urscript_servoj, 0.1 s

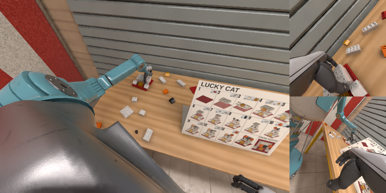R joints 3 57 -14 118 91 -62 -59, 343 -230 80, 3 17 -98, 17 97 17, 60, tips 15 10 125, 21 84 126, 4 85 125. L joints 28 42 -13 82 29 -62 25, 557 457 49, 0 0 -100, -95 -31 0, 40, tips 16 -9 125, 15 -83 125, 7 -45 63. Torso joints 299. Base. Head 45 52. Camera 124 53 588, 43 43 -79, 71 -71 0
servoj([0.0576, 0.9896, -0.2378, 2.0620, 1.5909, -1.0907, -1.0290]) # right
rq_move(97) # right
set_thumb([0.015, 0.010, 0.125]) # right
set_index([0.021, 0.084, 0.126]) # right
set_middle([0.004, 0.085, 0.125]) # right
servoj([0.4928, 0.7335, -0.2205, 1.4338, 0.5039, -1.0881, 0.4361]) # left
rq_move(149) # left
set_thumb([0.016, -0.009, 0.125]) # left
set_index([0.015, -0.083, 0.125]) # left
set_middle([0.007, -0.045, 0.063]) # left
set_torso([0.299])
set_base([0.000, 0.000, 0.0000])
set_head([0.7856, 0.9085])

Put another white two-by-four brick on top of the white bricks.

servoj([0.0596, 0.9888, -0.2392, 2.0615, 1.5899, -1.0915, -1.0280]) # right
set_thumb([0.015, 0.009, 0.125]) # right
servoj([0.4963, 0.7300, -0.2224, 1.4210, 0.5035, -1.0804, 0.4316]) # left
rq_move(189) # left
set_thumb([0.016, -0.019, 0.124]) # left
set_index([0.016, -0.073, 0.125]) # left
set_middle([0.007, -0.044, 0.063]) # left
set_base([0.000, 0.000, -0.0003])
